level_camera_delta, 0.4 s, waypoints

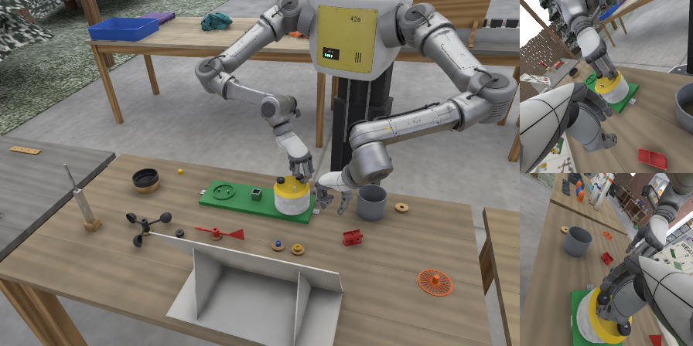R 78 728 968, -2 100 0, 56 1 -83, 28, tips 15 28 135, 26 72 135, 7 73 135, -11 44 71. L 157 715 797, 0 100 1, 75 0 -67, 33, tips 15 -26 134, 26 -75 135, 7 -75 136, -11 -44 71. Base. Camera 847, -4 59 81, 100 7 0

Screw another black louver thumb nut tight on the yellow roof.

R499498498500434498493t501501500i500500500m500491500r500500501 L501500499500500500501t500500499i500500500m500500500r500500500 B500500500
